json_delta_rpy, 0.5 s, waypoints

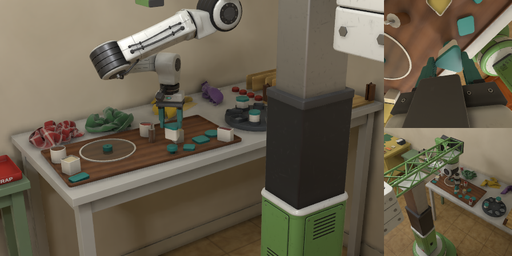R 532 77 116, 0 0 -100, -65 -76 0, 54. Base. Camera -1069 922 810, 80 -47 -37, -51 -86 -3

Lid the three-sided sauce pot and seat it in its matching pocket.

{"arm": {"position": {"x": 4.9, "y": -204.9, "z": 19.7}, "rotation": {"roll": -0.1, "pitch": 0.3, "yaw": -20.8}, "grip": 0.46}, "base": {"forward": 0.1, "left": 0.2, "turn_left": 0.0}}
